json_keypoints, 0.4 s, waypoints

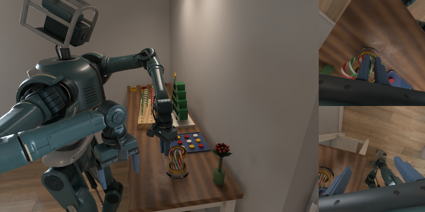R 302 -344 240, 0 0 -100, -77 -64 0, 96. L 425 -93 149, 0 1 -100, -66 75 1, 12. Base. Camera 458 -819 679, -6 91 -40, 100 6 -3
{"right": {"points": [301.0, -344.4, 360.2, 346.1, -307.1, 240.4, 257.0, -381.6, 240.0]}, "left": {"points": [424.9, -94.5, 269.3, 414.6, -81.1, 149.4, 435.6, -105.0, 149.2]}, "base": [0.0, 0.0, 0.000]}

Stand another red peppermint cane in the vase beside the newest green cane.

{"right": {"points": [300.9, -344.6, 359.9, 346.0, -307.3, 240.2, 257.0, -381.8, 239.6]}, "left": {"points": [420.1, -50.8, 314.2, 413.1, -35.3, 194.3, 426.4, -64.4, 194.0]}}
